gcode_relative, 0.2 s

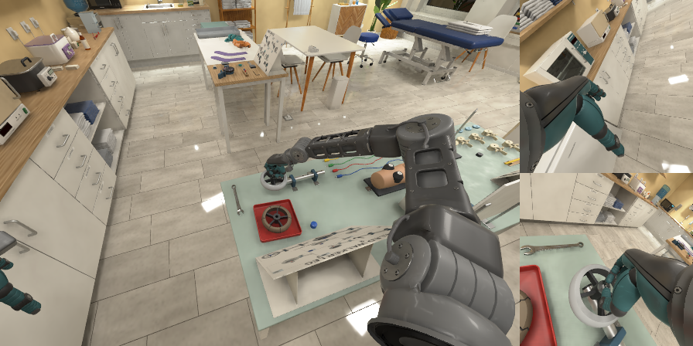R 455 -630 92, -1 2 -100, 99 -14 -1, 3, tips 17 34 106, 18 60 108, 7 44 74, -10 40 66. L 600 60 390, 0 0 -100, -100 0 0, 96, tips 15 12 123, 21 -106 124, 4 -106 125, -13 -107 122. Head -60 47. Camera 200 -69 767, 35 -59 -73, -86 -51 0

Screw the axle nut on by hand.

T1 G91 G1 X0.1 Y0.1 Z0.0 A-0.3 B0.4 C-1.0 S0.0
T1 M100 (thumb) 0.8 5.0 -2.2
T1 M100 (index) 0.9 -5.4 -3.0
T1 M100 (middle) 0.0 0.0 -2.9
T1 M100 (ring) 0.0 0.0 -3.1
T2 G91 G1 X0.0 Y0.1 Z0.0
